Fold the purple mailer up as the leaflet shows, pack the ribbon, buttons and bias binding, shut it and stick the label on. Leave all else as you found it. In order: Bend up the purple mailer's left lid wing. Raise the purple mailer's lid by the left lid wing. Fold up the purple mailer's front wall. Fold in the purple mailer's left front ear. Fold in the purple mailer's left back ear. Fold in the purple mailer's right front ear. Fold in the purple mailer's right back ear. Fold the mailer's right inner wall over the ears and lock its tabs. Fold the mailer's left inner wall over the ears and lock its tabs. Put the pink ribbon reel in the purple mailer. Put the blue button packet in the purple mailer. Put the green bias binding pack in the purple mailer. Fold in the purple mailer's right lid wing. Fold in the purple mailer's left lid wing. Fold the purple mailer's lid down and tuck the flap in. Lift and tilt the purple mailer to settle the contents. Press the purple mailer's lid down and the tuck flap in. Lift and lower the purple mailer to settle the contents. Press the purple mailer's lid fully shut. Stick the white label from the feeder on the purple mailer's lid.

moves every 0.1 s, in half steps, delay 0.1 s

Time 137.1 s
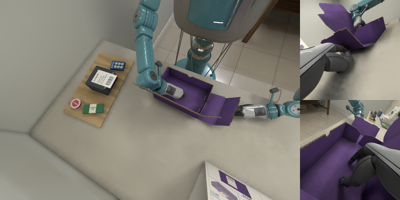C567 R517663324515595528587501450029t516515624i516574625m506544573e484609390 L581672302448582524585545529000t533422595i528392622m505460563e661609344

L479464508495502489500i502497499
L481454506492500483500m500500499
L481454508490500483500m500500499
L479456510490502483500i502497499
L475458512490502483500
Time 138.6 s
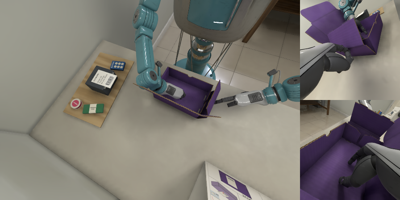C567 R517663324515595528587501450029t516515624i516574625m506544573e484609390 L579657303474596510595523523000t533422595i530388621m505460564e669587336

L547486468i499501500
L517496488498500496500i499502501
Li499502501
hold
hold
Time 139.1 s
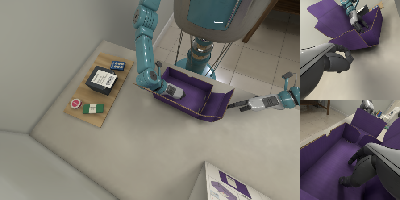C567 R517663324515595528587501450029t516515624i516574625m506544573e484609390 L585655300478597508595520522000t533422595i529390621m505460564e672584337

Lt500506508i498501501m500500501
Lt497528524i493502502m500499503
Lt491556531i489503502m501499505
Lt485579522i490504502m501498508
Lt487560509i493504501
Lt489541498m500498505
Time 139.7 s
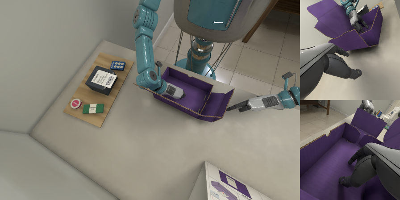C567 R517663324515595528587501450029t516515624i516574625m506544573e484609390 L585655300478597508595520522053t520494627i517393624m506458571e671584337

Lt495518496i498501500m500498503
hold
hold
hold
L495500493499514510500t500494501i500506501
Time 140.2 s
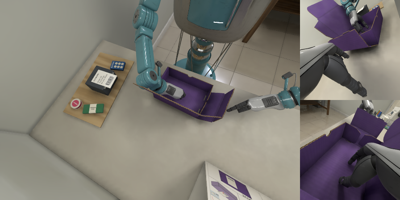C567 R517663324515595528587501450029t516515624i516574625m506544573e484609390 L585655300478597508595520522070t516512623i515397625m506456574e671584337

L491496489500526520500t500489501i500512501
L485494489500530526500t500486501
L483492488498530526500t500488500i500506499
L483492490498530524500t499489500i499506499
L483492490498530524500t499489500i499509500
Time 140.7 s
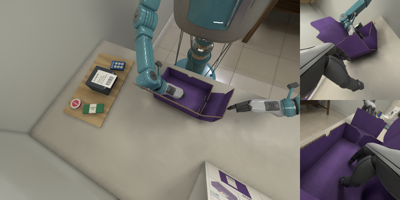C567 R517663324515595528587501450029t516515624i516574625m506544573e484609390 L581652298461591515592540497047t516495624i515411626m506456574e665594336

L483492492500530524500t500495500i500509500
L482490494500530524500t500496500i500503500
L480488496498530524500t500501500
L480488496498530524500t500492499i501507499m500500499
L480488496500530524500t500499500i500502500m500501500
